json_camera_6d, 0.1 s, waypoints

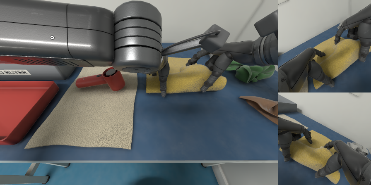R 191 -57 322, -29 55 78, -9 -83 55, 92, tips 15 -6 125, 24 101 125, 6 101 125, -10 40 66, -21 39 60. L 85 -44 340, 31 56 77, -14 82 -55, 96, tips 15 10 124, 23 -99 126, 6 -103 126, -10 -40 66, -21 -39 60. Base. Head 0 20. Camera 1036, 0 -66 -75
{"right": {"position": [0.191, -0.057, 0.322], "rotation": [-0.953, -0.086, -0.290, -0.093, -0.828, 0.553], "gripper": 0.092, "thumb": [0.015, -0.006, 0.125], "index": [0.024, 0.101, 0.125], "middle": [0.006, 0.101, 0.125], "ring": [-0.010, 0.040, 0.066], "little": [-0.021, 0.039, 0.060]}, "left": {"position": [0.085, -0.044, 0.340], "rotation": [0.942, -0.059, -0.331, -0.142, 0.824, -0.548], "gripper": 0.096, "thumb": [0.015, 0.010, 0.124], "index": [0.023, -0.099, 0.126], "middle": [0.006, -0.103, 0.126], "ring": [-0.010, -0.040, 0.066], "little": [-0.021, -0.039, 0.060]}, "base": [0.000, 0.000, 0.000], "head": [0.001, 0.348]}

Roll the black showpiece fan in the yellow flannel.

{"right": {"position": [0.191, -0.056, 0.323], "rotation": [-0.953, -0.089, -0.291, -0.093, -0.826, 0.556], "gripper": 0.091, "thumb": [0.015, -0.007, 0.125], "index": [0.024, 0.101, 0.126], "middle": [0.006, 0.100, 0.125], "ring": [-0.010, 0.040, 0.067], "little": [-0.021, 0.039, 0.060]}, "left": {"position": [0.085, -0.044, 0.340], "rotation": [0.942, -0.059, -0.331, -0.141, 0.824, -0.549], "gripper": 0.096, "thumb": [0.015, 0.009, 0.124], "index": [0.024, -0.103, 0.125], "middle": [0.006, -0.103, 0.126], "ring": [-0.010, -0.040, 0.065], "little": [-0.021, -0.039, 0.060]}, "base": [0.000, 0.000, 0.000], "head": [-0.009, 0.348]}
